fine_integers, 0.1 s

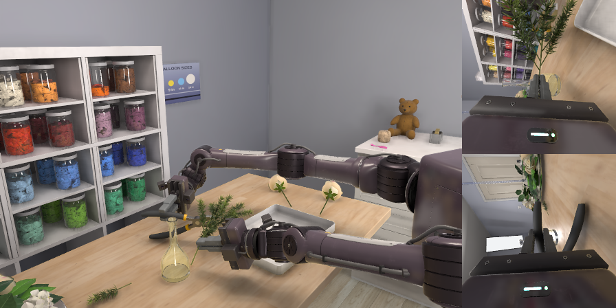R 600 -547 91, 68 72 -18, -10 -15 -98, 17. L 553 -366 77, 62 -75 -23, -25 9 -96, 2. Camera 812 386 532, -39 -88 -28, -91 42 -2
59959,-54670,9143,-16703,6322,-5733,1729,55264,-36627,7664,-8892,20437,-16927,158

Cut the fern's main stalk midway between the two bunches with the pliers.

62283,-54437,8923,-16931,6537,-5650,882,55829,-33976,9265,-8951,20449,-17050,0
